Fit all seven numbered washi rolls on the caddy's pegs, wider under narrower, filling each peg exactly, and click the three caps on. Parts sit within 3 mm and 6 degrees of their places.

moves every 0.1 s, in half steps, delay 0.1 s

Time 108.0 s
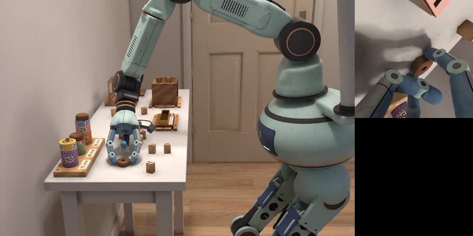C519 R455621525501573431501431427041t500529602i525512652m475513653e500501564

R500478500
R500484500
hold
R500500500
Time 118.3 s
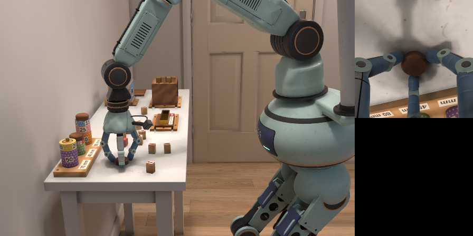C519 R454620523500600500421500439038t500475646i524514647m475514647e508491540

Rt500499500i498499500m505498500
Rt500503499i495497498m505497498
Rt500508497i490494496m510494496
R504504499t500512495i485492493m514492493
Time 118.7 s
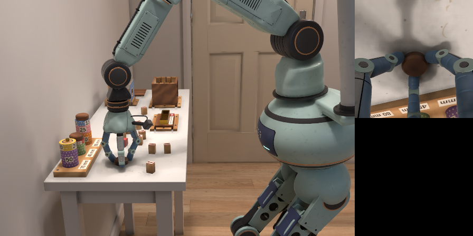C519 R454620523500600500421500439036t500476647i523513647m477513647e508491540

R502492500i486492494m513492494
R502476500
R500454500
R496440499
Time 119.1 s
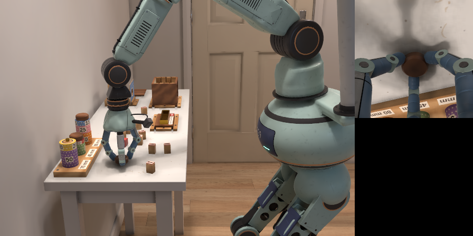C519 R454618523500600500421500439034t500477646i522513646m478513646e509490540

R483434494500508500500
R470436490500518500500
R460448487500526500500
R454462488500530500500
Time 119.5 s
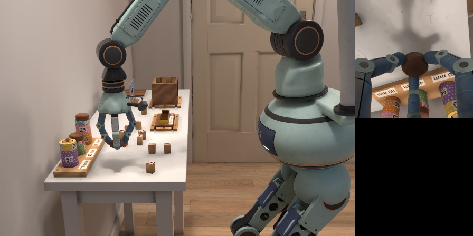C519 R450603522500600500416500446034t500477646i522513646m478513646e513484541

R452468486500534500500
R452470486500534500500
R449472485500534500500
R447476483500534500500
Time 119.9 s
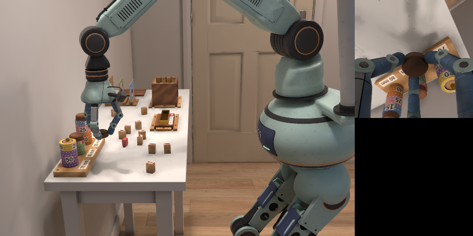C519 R439595519500600500405500469034t500477646i522513646m478513646e510489540

R445486483500532500500
R445494483500532500500
R449500485500530502500
R456502486500526502500
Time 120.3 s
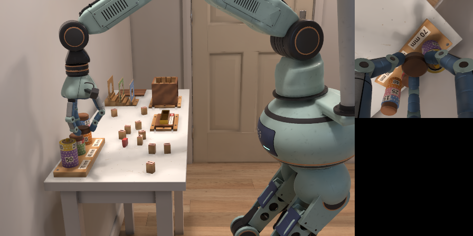C519 R428592515501600500400501493034t500477646i522513646m478513646e504499538

R464504489500516502500
R473506492500506500500
R483504494500502500500
hold
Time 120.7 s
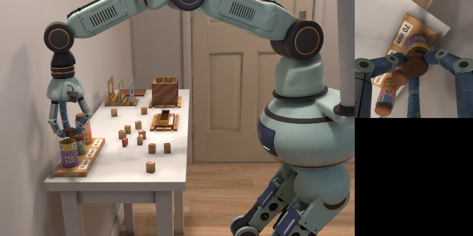C519 R420593513501600500400501503034t500477646i522513646m478513646e500508537

hold
hold
R498508502
R498516502
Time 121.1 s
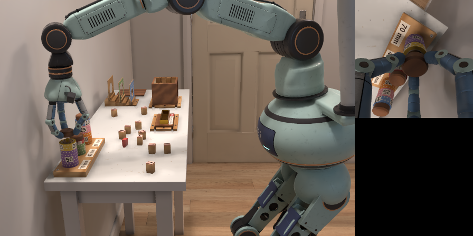C519 R420593513500600500400500503034t500477646i522513646m478513646e500508537

R498516502
R500512500
R500510500
R500510500
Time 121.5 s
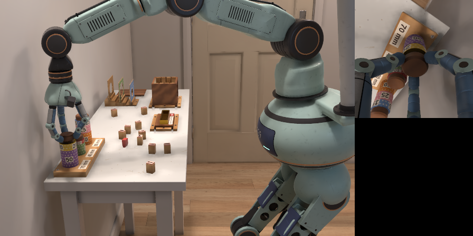C519 R420597513500600500400500503034t500477646i522513646m478513646e499510537

hold
R500502500
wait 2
R500504500t500516493i479488490m520487490
R500506500t500522489i473484484m527483484
R500510500i472484483
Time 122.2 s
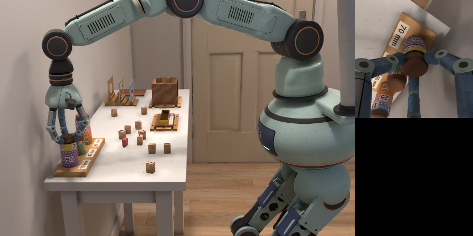C519 R420598513500600500400500503033t500478646i522512646m478512646e499510537

R500514500
R500518500m527484484
R500522500i473484484
hold
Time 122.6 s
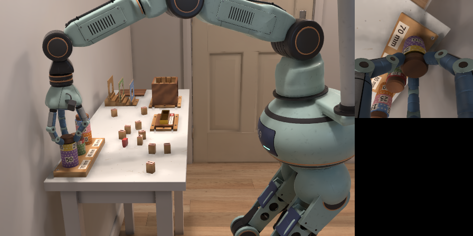C519 R420599513500600500400500503032t500478646i521512645m478512646e499510537

hold
R500514502
R500508502
R500500500
R500496500
R500494502
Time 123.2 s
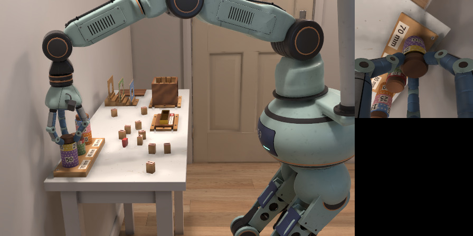C519 R420598513500600500400500503032t500478646i521512645m478512646e499510537

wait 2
R500496500t500512495i486491493m515492493
Rt500501500i499500500m501500500
Rt500498500i502501500m498501500
Rt500496500i503502500m497502500
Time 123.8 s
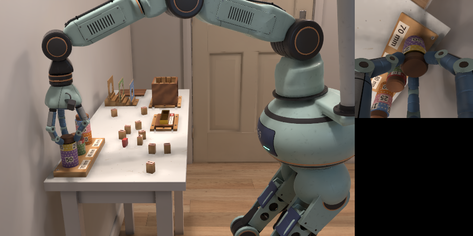C519 R420598513500600500400500503036t500475647i523513646m476513646e499510537

Rt500494500i504503500m496502500
Rt500494500i504503500m496503500
Ri502501500m498502500
hold
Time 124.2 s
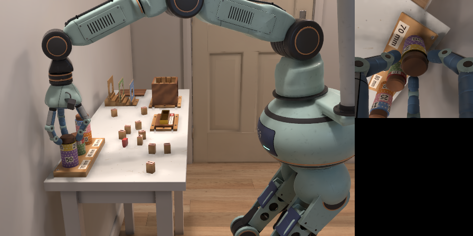C519 R420598513500600500400500503047t500469646i527516646m472516646e499510537

hold
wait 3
R500484500t500490500i509505500m492505500
R502464502
R508446503
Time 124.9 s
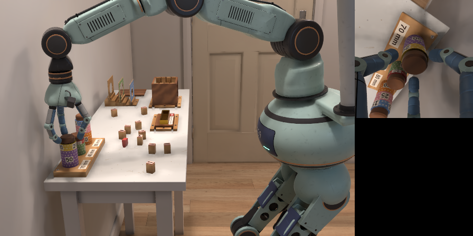C519 R420594513500600500400500503061t500461647i533519646m467519646e500508537

R519438505498500502500i503502500
R538444509496500513500
R557456516493500523500
R569460519494500527500
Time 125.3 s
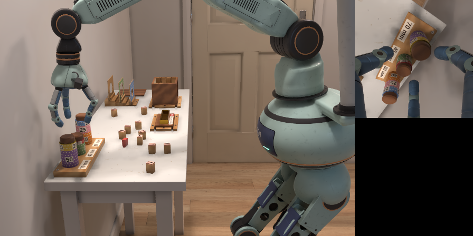C519 R427582515490599497401490503067t500459646i536521646m465521646e511487540

R571466520494500527500
R565472517493500525500
R557478514493500521500
R542484510496500515500
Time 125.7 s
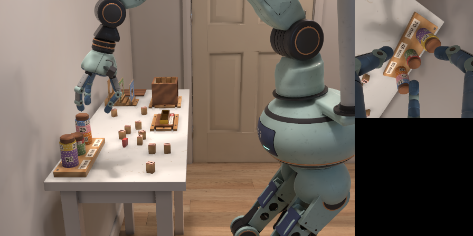C519 R440576519471595492404471505067t500459646i536521646m465521646e528468545

R527490508497500508500
R515496504499500504500
hold
R500500500
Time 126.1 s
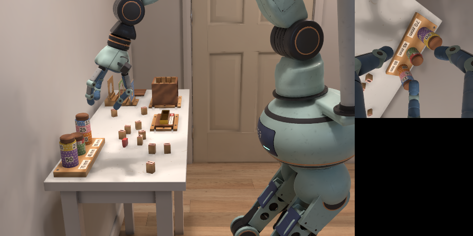C519 R444574520467594491406467505067t500459646i536521646m464521646e532465547

hold
hold
hold
hold
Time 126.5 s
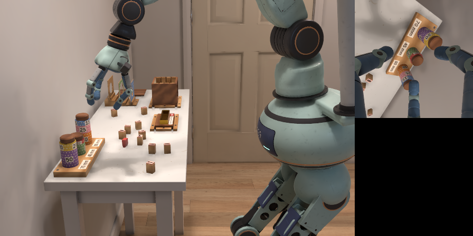C519 R444574520467594491406467505067t500459646i536521646m464521646e532465547

hold
hold
hold
hold
